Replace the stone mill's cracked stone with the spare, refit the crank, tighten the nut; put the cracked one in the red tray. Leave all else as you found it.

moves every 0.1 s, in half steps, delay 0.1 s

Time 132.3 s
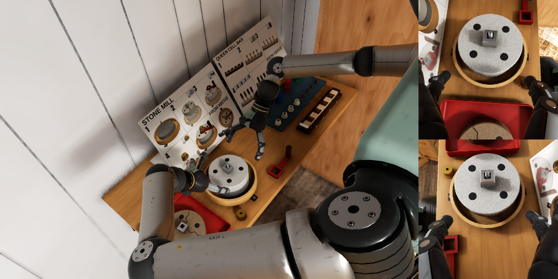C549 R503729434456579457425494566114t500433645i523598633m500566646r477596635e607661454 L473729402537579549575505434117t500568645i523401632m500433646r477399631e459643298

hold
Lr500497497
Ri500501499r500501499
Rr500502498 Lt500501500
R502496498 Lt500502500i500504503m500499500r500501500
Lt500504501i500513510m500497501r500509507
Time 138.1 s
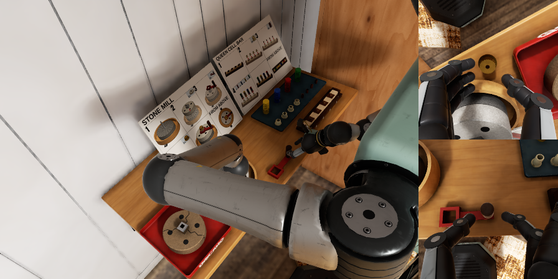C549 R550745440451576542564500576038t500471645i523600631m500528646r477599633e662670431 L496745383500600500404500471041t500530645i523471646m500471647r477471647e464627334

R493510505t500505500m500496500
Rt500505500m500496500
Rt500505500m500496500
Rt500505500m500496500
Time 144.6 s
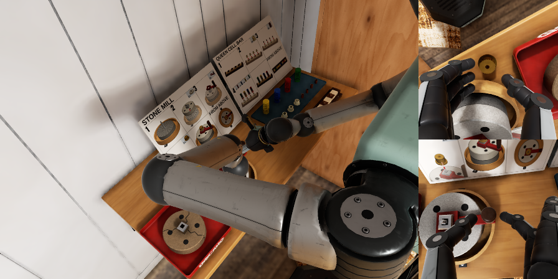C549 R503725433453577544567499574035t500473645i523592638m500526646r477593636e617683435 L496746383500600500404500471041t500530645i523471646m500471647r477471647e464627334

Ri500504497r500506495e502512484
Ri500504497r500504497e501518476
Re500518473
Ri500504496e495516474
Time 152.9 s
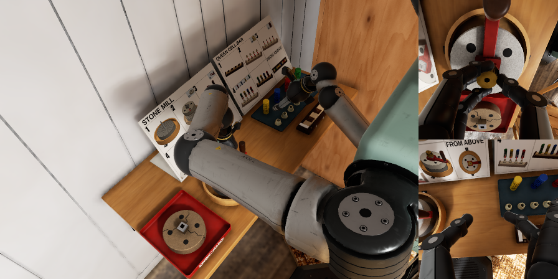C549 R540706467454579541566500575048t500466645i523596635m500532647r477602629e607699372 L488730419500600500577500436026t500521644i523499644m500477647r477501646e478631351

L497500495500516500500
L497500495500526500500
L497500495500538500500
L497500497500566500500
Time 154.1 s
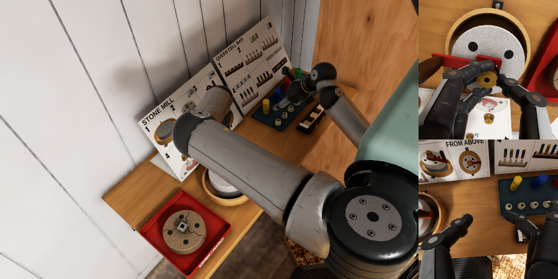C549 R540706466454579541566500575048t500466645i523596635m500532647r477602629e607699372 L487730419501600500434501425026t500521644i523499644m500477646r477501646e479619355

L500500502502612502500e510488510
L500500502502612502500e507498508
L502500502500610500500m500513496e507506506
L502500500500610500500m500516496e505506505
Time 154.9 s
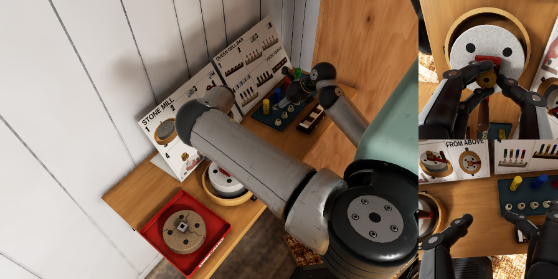C549 R540706467454579541566500575048t500466645i523596635m500532647r477602629e607698372 L487730420501600500432501573027t500520644i523498645m500476647r477505644e482615358

L503500497502612500500e500502502
L503500497502610500500m500513496e500502502
L503500497502610500500m500516495e500504500
L503500495502610500500m500514496e500502500
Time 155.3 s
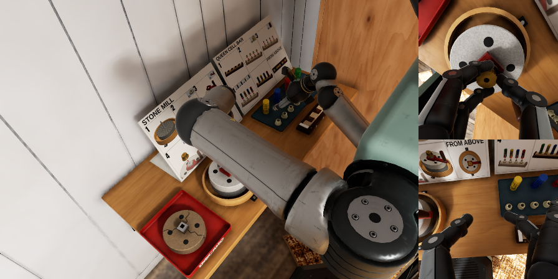C549 R540706467454579541566500575048t500466645i523596635m500532647r477602629e607699373 L487730420501600500509500600027t500520644i523499644m500476647r477505644e482615358

L501500494502608500500m500516495e500500500
L501500494502610500500e498502500
L499500494502610500500e496504499
L499500494500610500500i500499500m500515496
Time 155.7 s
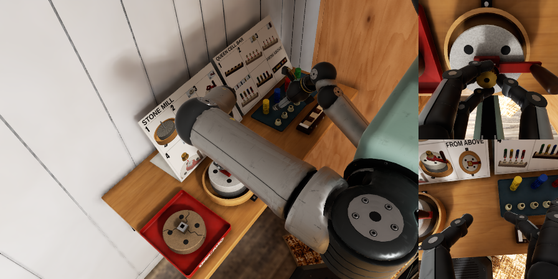C549 R540706467454579541566500575048t500466645i523596635m500532647r477602629e607698373 L488730419500600500580500561026t500521644i523499644m500477647r477505644e482614358

L499500494500602500500
L499500496500564500500
hold
hold
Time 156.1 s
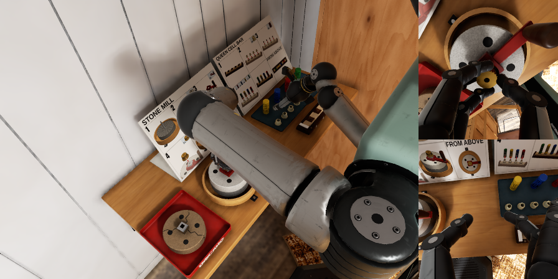C549 R540706467454579541566500575048t500466645i523596635m500532647r477602629e608699373 L488730419500600500600500496026t500521644i523498644m500477647r477505644e483611359

hold
Lt500494498m500508498
L497498497500496500500t500499500m500500501
L497498497500490500500t500501500m500499500r500499500
L498498498500484500500i500499500
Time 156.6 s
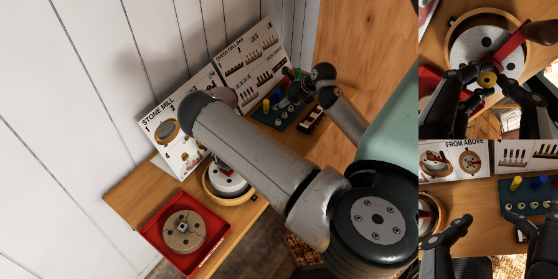C549 R540706467454579541566500575048t500466645i523596635m500532647r477602629e607699373 L488730419500600500600500495028t500521644i523498644m500476647r477505644e483611359

L498498498500476500500t500501499i500498500m500499499r500498500
L498498498500462500500i500497500r500498500
L500498498500432500500t500504500i500493501m500495500r500494501
L500498500500406500500t500509500i500483502m500492500r500485502
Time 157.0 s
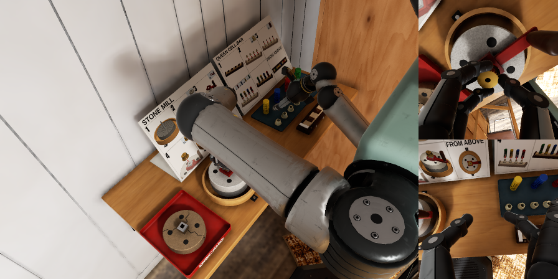C549 R540706467454579541566500575048t500466645i523596635m500532647r477602629e607699373 L487730419500600500599500515031t500524644i523497644m500475646r477504644e482612359

L500498500500394500500t500513500i500474501m500491500r500477502
L500500498500390500500t500509500i500480501m500494500r500479501
L500500498500390500500t500504500i500488501m500498500r500475500
L498498498500392500500t500499501i500496501m500501500r500485501
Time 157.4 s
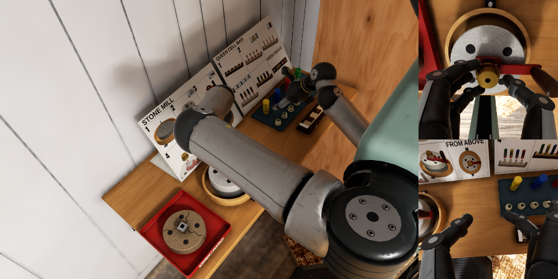C549 R540706467454579541566500575048t500466645i523596635m500532647r477602629e607699373 L487730419500600500560500580049t500533644i523476645m500467646r477485645e480619356

L500498498500392500500t500497501m500502500r500492501
L500500498500390500500m500503500r500499501
L501500496498390500500t500497500m500503500
L501498496498392500500t500497500m500503500
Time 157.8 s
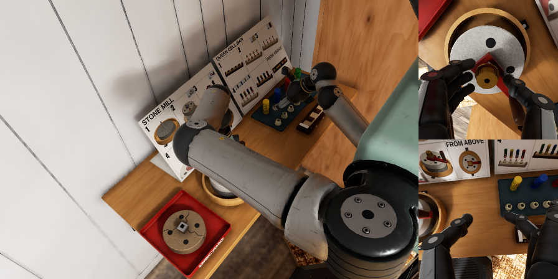C549 R540706467454579541566500575048t500466645i523596635m500532647r477602629e607699373 L487730420500600500482500598047t500532645i523472646m500468646r477471646e478626353

L500498498500392500500m500503500
L500498498500392500500m500503500
L499500496498390500500e504512499
L499500496498390500500e503498503
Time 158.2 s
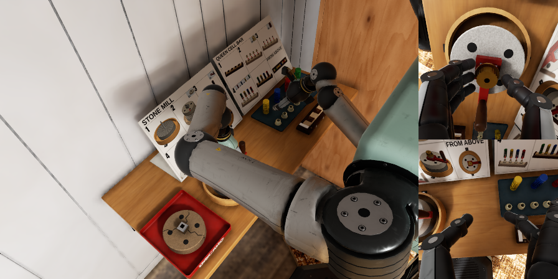C549 R540706467454579541566500575048t500466645i523596635m500532647r477602629e607699373 L487730420501600500415500553041t500530645i523472646m500471646r477472646e478632351

L501498496500390502500
L503498497500392502500e502500502
L503498497498390500500e503498503
L500496498500390500500e502498502
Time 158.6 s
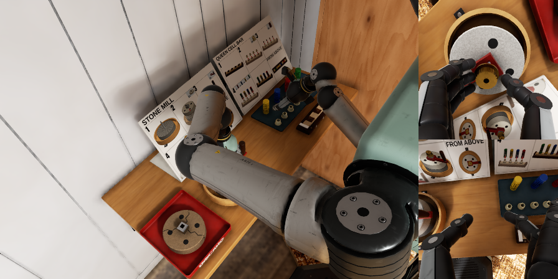C549 R540706467454579541566500575048t500466645i523596635m500532647r477602629e607699373 L487730419500600500404500472039t500530645i523472646m500473646r477472646e478633351

L503500495500390500500e500500500
L503498497500390500500e502502500
L503498497500392500500e502502500
L503498497500392500500e503498507
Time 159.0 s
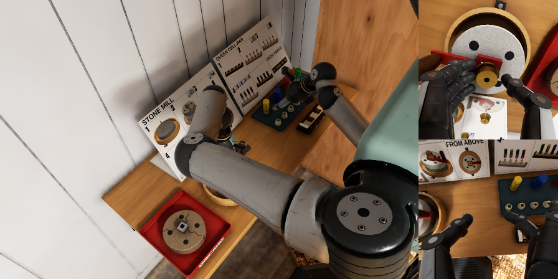C549 R540706467454579541566500575048t500466645i523596635m500532647r477602629e607699373 L487730419500600500457500410039t500530645i523472646m500473646r477472646e478633351

L502498498498390500500e505500503
L502498498500390498500e502502502
L502498498500390500500
L500498498500398500500e504514501
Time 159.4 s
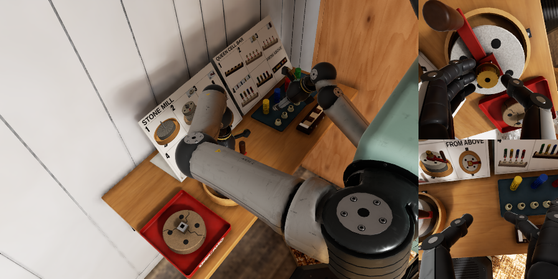C549 R540706467454579541566500575048t500466645i523596635m500532647r477602629e608699373 L487730419500600500537500407039t500530645i523472646m500473646r477472646e478633351

L503500497500436500500
L501498496500478500500
hold
hold
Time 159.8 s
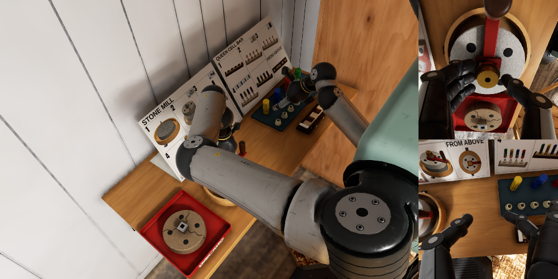C549 R540706467454579541566500575048t500466645i523596635m500532647r477602629e608699373 L487730419500600500577500436039t500530645i523472646m500473646r477472646e478635351

Lt500498500i500501500m500501500r500501500
Lt500495500i500504500m500505500r500505500
Lt500495500
L500498498500502500500t500495500i500504500m500505500
Lt500495500i500504500m500505500r500505500
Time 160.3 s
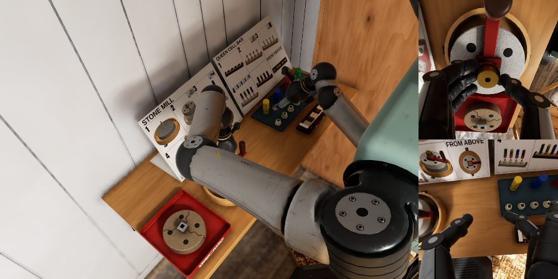C549 R540706467454579541566500575048t500466645i523596635m500532647r477602629e608699373 L487730419500600500576500435032t500526645i523475646m500476647r477476646e478635351

Lt500495500i500504500m500499500
Lt500499500i500504500m500499500r500504500
Li500504500r500504500
L500498498500502500500i500504500r500504500
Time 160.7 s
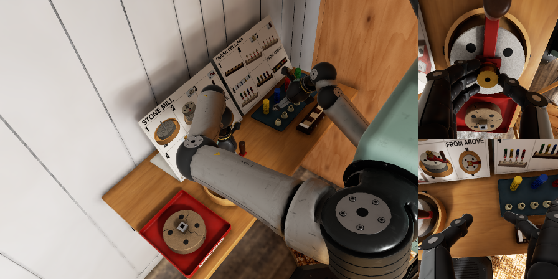C549 R540706467454579541566500575048t500466645i523596635m500532647r477602629e608699373 L487730419500600500576500435030t500523645i523480646m500476647r477480646e478635351

Li500504500r500504500
Li500504500r500505500
Li500504500
Li500504500r500505500
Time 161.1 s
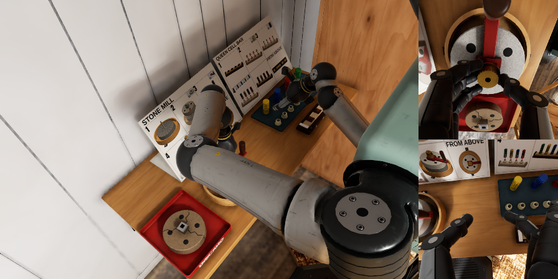C549 R540706467454579541566500575048t500466645i523596635m500532647r477602629e608699373 L487730419501600500575500434031t500524645i523484646m500476647r477485646e478634351

L501500496500502500500i500504500r500505500
L501500496500506500500i500504500
L500498498500512500500i500504500r500505500
L500498498502522500500i500504500r500505500
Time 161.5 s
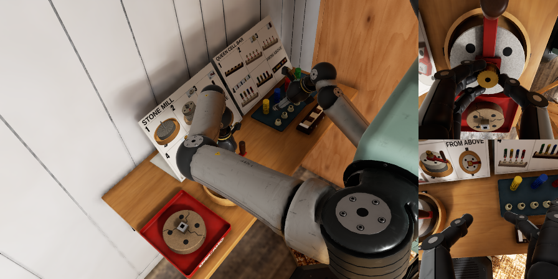C549 R540706467454579541566500575048t500466645i523596635m500532647r477602629e608699373 L487730419501600500573499432031t500524645i523488646m500476647r477490646e478634351

L501498496502536500500i500505500r500505500
L503498497500568500500i500505500r500504500
L502498498500596500500i500505500
L502500498502608500500t500496499i500502499m500502499r500501499e502474511
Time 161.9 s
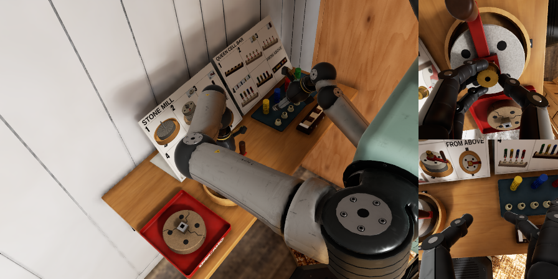C549 R540706467454579541566500575048t500466645i523596635m500532647r477602629e608699373 L487730419500600500541500409031t500524645i523492647m500476647r477495647e478633351

L498498498502610500500t500489497i500503498m500506499r500503498
L498498498500610500500t500483494i500505497m500509498r500506497
L498498498500608500500t500484494i500506497m500509498r500506497e507470514
L498498500502608500500t500485494m500511497r500505498
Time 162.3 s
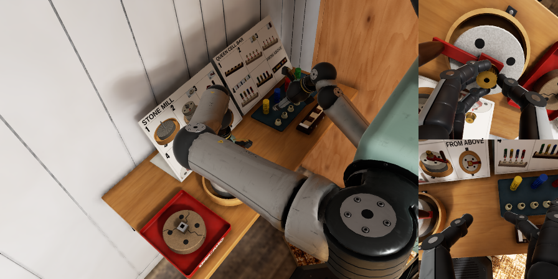C549 R540706467454579541566500575048t500466645i523596635m500532647r477602629e607699373 L487730419500600500460500408027t500520644i523496645m500476647r477499644e478627353

L500498502502612500500t500486495m500513496r500503499
L502498502502610500500i500501500m500514496
L502496500502610500500e512466519
Re505500505 L504496501500610500500
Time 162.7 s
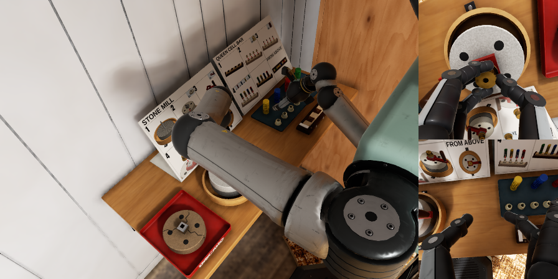C549 R540706467454579541566500575048t500466645i523596635m500532647r477602629e608699373 L486730419501600500405501468026t500519644i523499644m500475647r477503643e479621355

L504498501500610502500e517480516
Re510508510 L504498499502610500500e507490508
L504498499502610500500e503500503
L503498497502610500500m500515496r500501500e501502504
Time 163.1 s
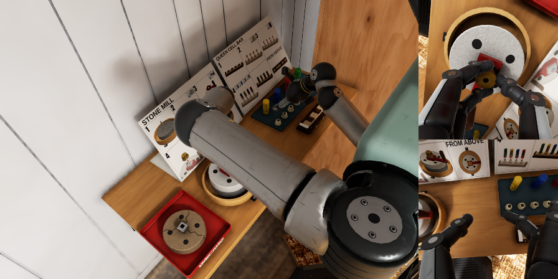C549 R540706467454579541566500575048t500466645i523596635m500532647r477602629e608699374 L486730420501600500413501549026t500519644i523499644m500475647r477503643e481615357

L503498497502610500500e501504504
L503498495502610502500e502502502
L503498495502610502500e500504498
L501498494500610500500e503502503
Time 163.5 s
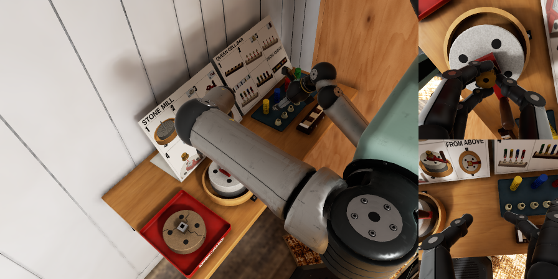C549 R540706467454579541566500575048t500466645i523596635m500532647r477602629e607698372 L487730420500600500478500598026t500519644i523499644m500475647r477504643e482615358

L501498494500610500500e503500505
L499498494502610500500e500500500
L499498494502608500500e498504500
L497498493502608500500e496506499
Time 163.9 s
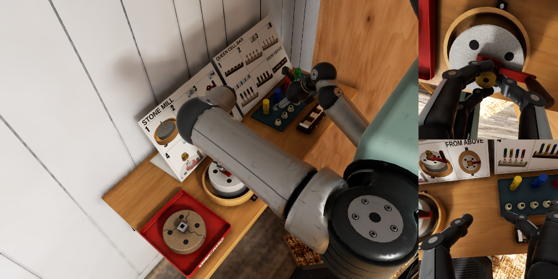C549 R540706467454579541566500575048t500466645i523596635m500532647r477602629e608699373 L488730420500600500558500582026t500519645i523499644m500475647r477504643e482614358

L497498493502610500500i500499501
L497498495502610500500
L497498495502602500500e508478508
Re506504512 L495498495502564500500
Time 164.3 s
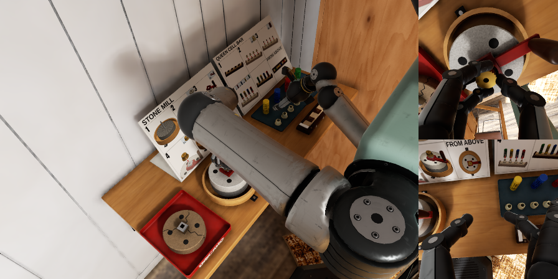C549 R540706467454579541566500575048t500466645i523596635m500532647r477602629e607698373 L488730419500600500599500513026t500519645i523498645m500475647r477504643e483612359

L495498497500522500500
hold
hold
L495498497500496500500t500489496m500511497
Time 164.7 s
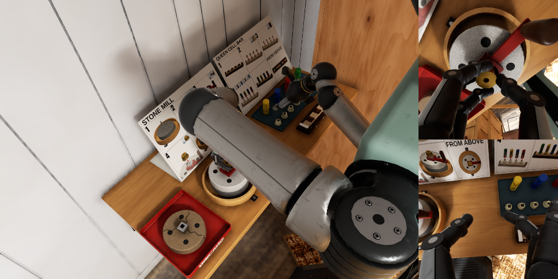C549 R540706467454579541566500575048t500466645i523596635m500532647r477602629e607699373 L488730419500600500600500494026t500519645i523498645m500476647r477504643e484610360

L495498497500494500500t500496499m500504499
L497498497500490500500t500501500m500499500
L497498497500484500500i500499500r500499500
L497498497500474500500t500501500i500498500m500499500r500498500
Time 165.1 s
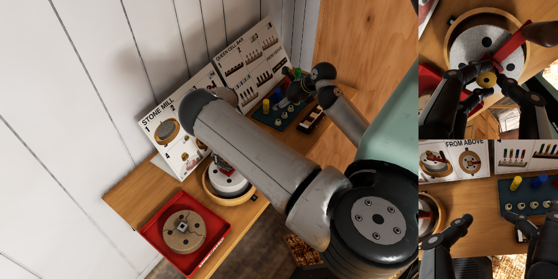C549 R540706467454579541566500575048t500466645i523596635m500532647r477602629e607699373 L488730419500600500600500498029t500521645i523498645m500475647r477504643e484610360

L496498499502460500500m500498500
L498498498500432500500t500502499i500495500m500496500r500496500
L498498498500404500500t500506499i500488501m500493500r500489501
L498500500500392500500t500510499i500483501m500491500r500477503
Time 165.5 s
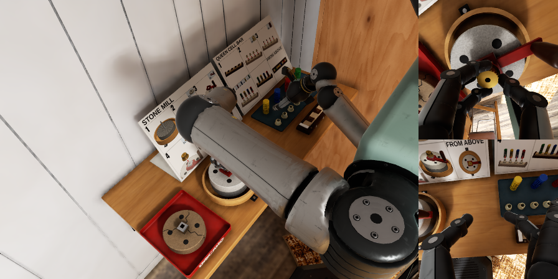C549 R540706467454579541566500575048t500466645i523596635m500532647r477602629e608699373 L487730419500600500592500539034t500524645i523495645m500472647r477501643e482613358

L500500498500390500500t500512499i500478501r500476502
L500498498500392500500t500506500i500484501r500471501
L500498498500390500500t500501501m500499500r500483501
L500498498498390500500t500497501m500501500r500493502
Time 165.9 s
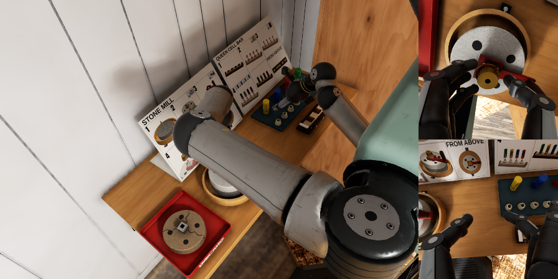C549 R540706467454579541566500575048t500466645i523596635m500532647r477602629e607699373 L487730420500600500534500594051t500533644i523475646m500465647r477474645e479620355

L501500496498390500500t500496500m500503499r500501501
L501500496500390500500m500503500
L501498496500390500500m500503500
L499498496500392500500t500499500m500503500
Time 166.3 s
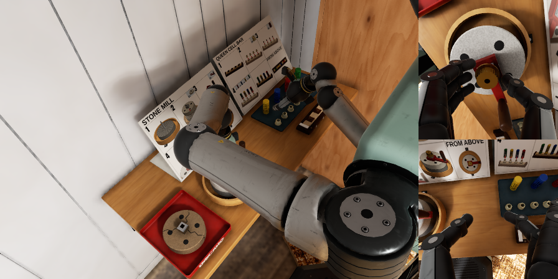C549 R540706467454579541566500575048t500466645i523596635m500532647r477602629e608699373 L487730419500600500452500588045t500530645i523473646m500467646r477471646e478627353

L499500496498392500500m500503500r500501500
L501498496498390500500m500504500e505520497
L502498498500390500500e502508500
Re505500503 L503498497500390500500e502500502
